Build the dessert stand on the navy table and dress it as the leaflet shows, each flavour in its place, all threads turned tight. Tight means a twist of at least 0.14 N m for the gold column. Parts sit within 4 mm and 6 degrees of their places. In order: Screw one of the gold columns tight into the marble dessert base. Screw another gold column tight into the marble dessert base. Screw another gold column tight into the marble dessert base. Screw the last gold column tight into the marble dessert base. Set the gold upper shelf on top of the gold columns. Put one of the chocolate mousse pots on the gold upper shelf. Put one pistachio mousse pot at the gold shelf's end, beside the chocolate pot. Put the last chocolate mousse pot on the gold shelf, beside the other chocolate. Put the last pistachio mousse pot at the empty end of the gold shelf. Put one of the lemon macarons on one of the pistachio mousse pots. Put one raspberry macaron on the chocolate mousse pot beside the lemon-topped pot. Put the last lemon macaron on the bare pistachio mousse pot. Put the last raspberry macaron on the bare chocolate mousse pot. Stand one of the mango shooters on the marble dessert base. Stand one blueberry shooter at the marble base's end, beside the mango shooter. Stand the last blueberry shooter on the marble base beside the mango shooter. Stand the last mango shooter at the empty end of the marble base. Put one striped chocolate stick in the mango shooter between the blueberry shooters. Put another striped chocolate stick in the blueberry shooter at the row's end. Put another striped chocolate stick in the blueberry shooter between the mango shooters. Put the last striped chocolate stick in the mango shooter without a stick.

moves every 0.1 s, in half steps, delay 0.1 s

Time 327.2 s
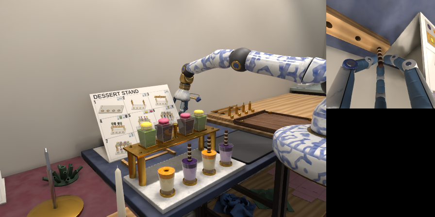C513 R517578547475597503423482439014t500485646i513507647m487507647e580506480

Ri498499499m502500499
Rt500503498i496498497m505498497
Rt500503498i494497496m506497496
Rt500504498i493496497m507496497
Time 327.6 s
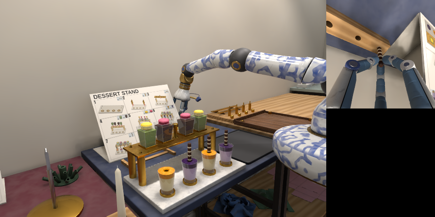C513 R517578547475597503424482438009t500488647i511506647m490506647e580506480

Rm506496497
Ri494497498
hold
R500494500m506497497
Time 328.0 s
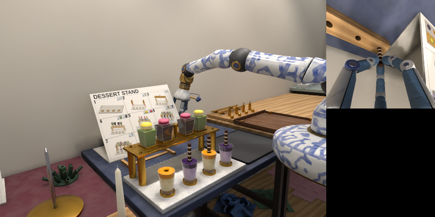C513 R517578547475597503424482438007t500488646i510506647m490505646e580506480

R500468500
R502436500
R504406497502498500500
R503390495
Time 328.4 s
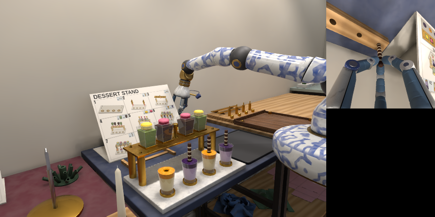C513 R517571547475597503424482438007t500488646i510506647m490505646e580504480

R507384486500500500500
R514388481
R523392465
R529398453e511408443
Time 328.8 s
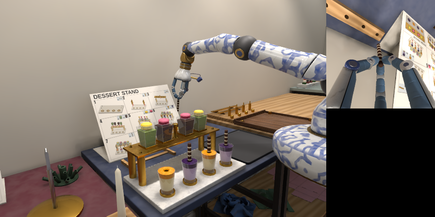C513 R519548544475597504424483438007t500488646i510506647m490505646e583493477

R540414435e514396420
R547434421
R552460408
R555478399
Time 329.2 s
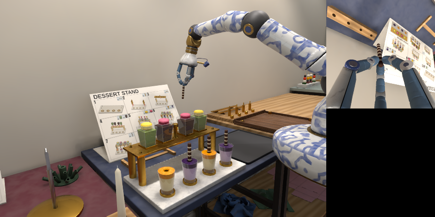C513 R526531532474597504424482438007t500488646i510506647m490505646e587472462

R552488393
R547492390
R541494390
R534492389
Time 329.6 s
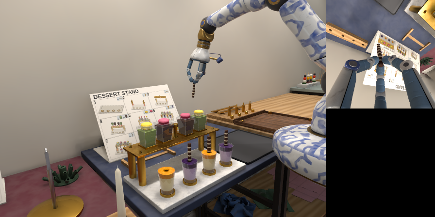C513 R537527510474596504424482438007t500488646i510506647m490505646e600454443

R527492384
R523492383i494496497m505498498
R515492383
R507492384
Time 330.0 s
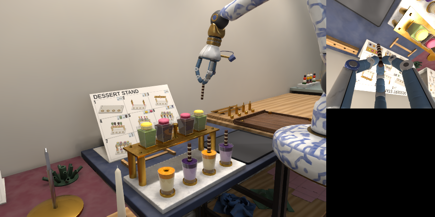C513 R543525487474597504424482438007t500488646i510506647m490505646e617444431

R496494382
R490492382
R480492386
R475492387
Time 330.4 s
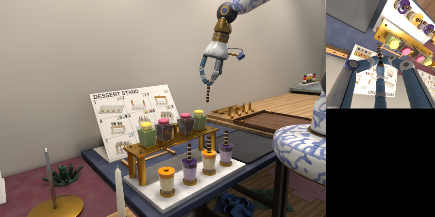C513 R543524462474597504424482438007t500488646i510506647m490505647e630442427

R467492388
R459492392
R452492394
R446492397
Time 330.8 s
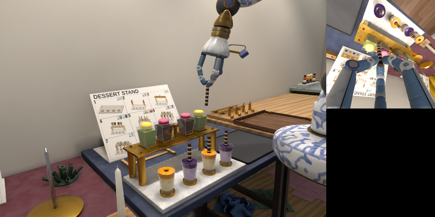C513 R536522439475597503424482438007t500488646i510506647m490505647e630442425

R441492402e450512465
R435492403
R430492406
R428496411
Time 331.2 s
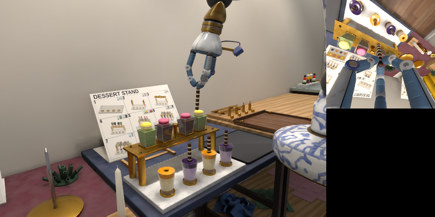C513 R524520418475597503424483438007t500488646i510506647m490505647e619444418

R428512417
R429530425
R436556440
R447578452
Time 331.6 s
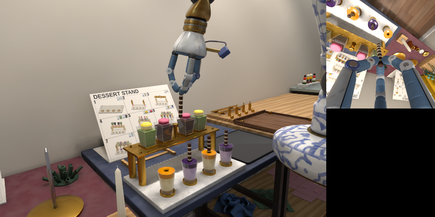C513 R509523400476597503424483438007t500488646i510506647m490505647e604450409

R463596469
R476606482
R488600492e471526479
R494582499
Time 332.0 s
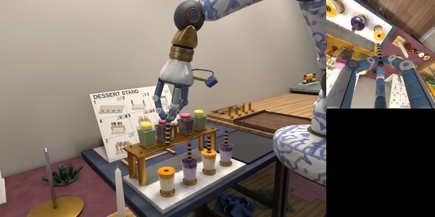C513 R501541392475597503424483438007t500488646i510506647m490505647e593458403

R500546502
R501516504
hold
hold
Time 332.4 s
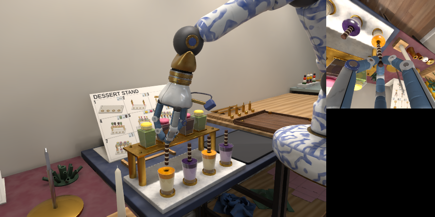C513 R500553391475597502424482438007t500488646i510506647m490505647e590461401

R496504503498500498500
R495510503495500495500
R493512504494500493500
R495514503494500493500
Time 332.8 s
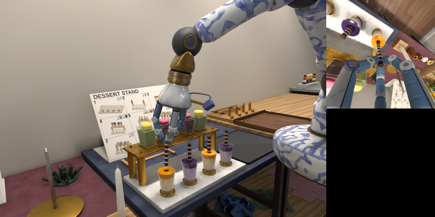C513 R499554392477597500424482438007t500488646i510506647m490505647e588463402

R496522503497500495500
R500532502
R500534500
R500530502
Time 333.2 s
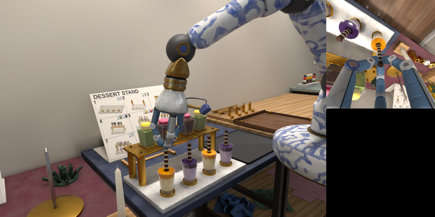C513 R499558392480598499423484438007t500488646i510506647m490505647e585465402

R500528502
R500522500
R502512500
hold
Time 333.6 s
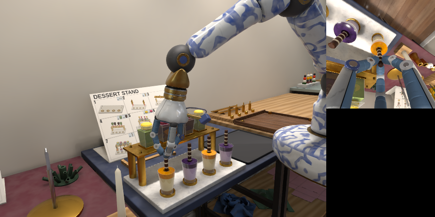C513 R499564392480598499423484438007t500488646i510506647m490505647e583467402

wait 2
Rt500502499i497498498m502499499
Rt500499500i499500500m501500500
Ri501501500m499501500
R500500500500498500500t500498500i502501500m498501500
Rt500498500
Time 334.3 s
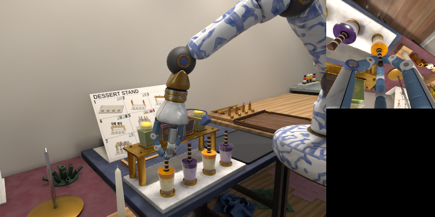C513 R499565392480598499423484438009t500486647i511506647m489505647e583467402

Rt500497500i502501500m497502500
R500498500t500493500i507504500m493504500
Rt500495500i506504500
Rt500496500
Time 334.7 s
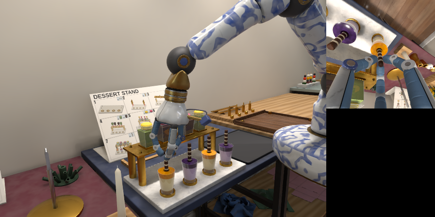C513 R499565392480598499424484437019t500481647i515508647m485508647e583467402

R500500500
R500498500t500499500m499501500
R500480500t500494500i505503500m495504500
R500456500t500488500i510506500m490506500
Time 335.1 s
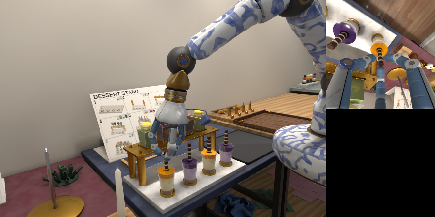C513 R499565392480598499424484437026t500479647i518511647m482510647e583467402

R504430497500500498500t500484500i514508500m486508500
R507412493500500492500t500483500i515509500m485509500
R512404481501500485500
R519410472502500479500
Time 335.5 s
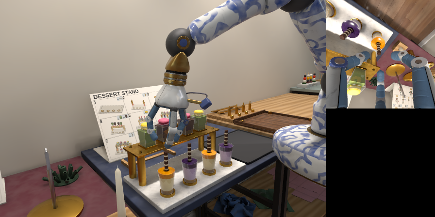C513 R499551391482598498423485437056t500463647i531518647m469518647e587463404

R528418459502500479500
R537426450502500481500e504504479
R538442447501500485500e509502476
R533460454
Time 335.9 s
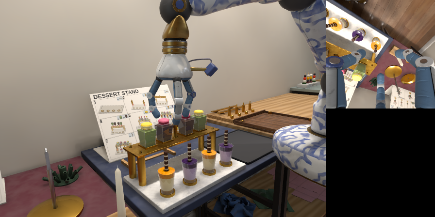C513 R505534384495600500422496438069t500457647i537522647m463521647e588463402

R523480471
R512492487
R502498498500500498500
hold
